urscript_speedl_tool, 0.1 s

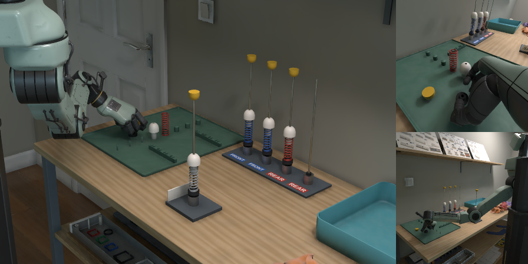R -229 916 2113, 25 87 43, 86 0 -51, 25, tips 22 25 129, 22 87 130, 8 52 89, -13 48 80. Base. Camera 947, 0 40 92, 100 -1 0

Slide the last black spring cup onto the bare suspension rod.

speedl(in_tool([-0.044, 0.004, 0.060, 0.00, 0.00, 0.00]), a=5)
rq_move(199)
set_thumb([0.000, 0.000, 0.000])
set_index([0.000, 0.000, 0.000])
set_middle([0.000, 0.000, 0.000])
set_ring([0.000, 0.000, 0.000])
set_base([0.000, 0.000, 0.00])
